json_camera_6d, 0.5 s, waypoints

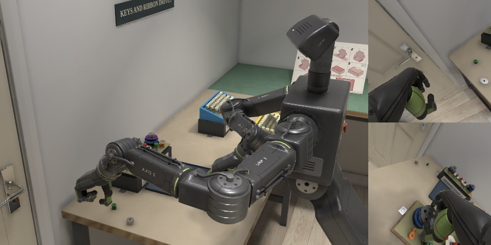R 130 225 1421, 0 91 41, -97 -11 23, 25, tips 17 19 107, 16 74 107, 6 44 69, -10 40 62, -22 40 56. L -243 227 1160, 0 90 43, 92 17 -36, 8, tips 17 -30 107, 18 -64 108, 6 -43 74, -10 -40 66, -21 -39 60. Base. Camera 1687, 0 -91 -41
{"right": {"position": [0.130, 0.225, 1.421], "rotation": [-0.249, 0.395, -0.884, -0.968, -0.106, 0.226], "gripper": 0.025, "thumb": [0.017, 0.019, 0.107], "index": [0.016, 0.074, 0.107], "middle": [0.006, 0.044, 0.069], "ring": [-0.010, 0.040, 0.062], "little": [-0.022, 0.040, 0.056]}, "left": {"position": [-0.243, 0.227, 1.160], "rotation": [0.394, -0.392, 0.831, 0.919, 0.169, -0.356], "gripper": 0.008, "thumb": [0.017, -0.030, 0.107], "index": [0.018, -0.064, 0.108], "middle": [0.006, -0.043, 0.074], "ring": [-0.010, -0.040, 0.066], "little": [-0.021, -0.039, 0.060]}, "base": [0.000, 0.000, 0.000]}

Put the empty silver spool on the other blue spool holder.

{"right": {"position": [0.130, 0.233, 1.424], "rotation": [-0.250, 0.395, -0.884, -0.968, -0.106, 0.226], "gripper": 0.010, "thumb": [0.018, 0.022, 0.107], "index": [0.017, 0.071, 0.107], "middle": [0.006, 0.044, 0.069], "ring": [-0.010, 0.040, 0.061], "little": [-0.021, 0.039, 0.056]}, "left": {"position": [-0.243, 0.227, 1.160], "rotation": [0.394, -0.392, 0.831, 0.919, 0.169, -0.356], "gripper": 0.009, "thumb": [0.017, -0.030, 0.107], "index": [0.017, -0.065, 0.109], "middle": [0.006, -0.044, 0.073], "ring": [-0.010, -0.040, 0.065], "little": [-0.021, -0.039, 0.060]}, "base": [0.000, 0.000, 0.000]}
